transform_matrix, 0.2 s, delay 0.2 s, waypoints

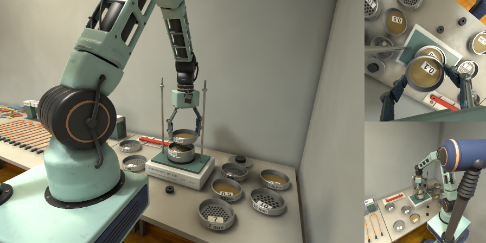R 488 -57 162, 1 0 -100, -66 75 0, 107. Base. Camera -240 -299 465, 90 31 -31, 33 -94 2
matrix: -0.751 -0.660 0.005 0.488 -0.660 0.751 0.001 -0.057 -0.004 -0.003 -1.000 0.162; gripper: 0.107
base: 0.000 0.000 0.000

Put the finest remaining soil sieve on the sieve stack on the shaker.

matrix: -0.780 -0.625 -0.003 0.457 -0.625 0.780 0.008 -0.055 -0.003 0.008 -1.000 0.152; gripper: 0.095
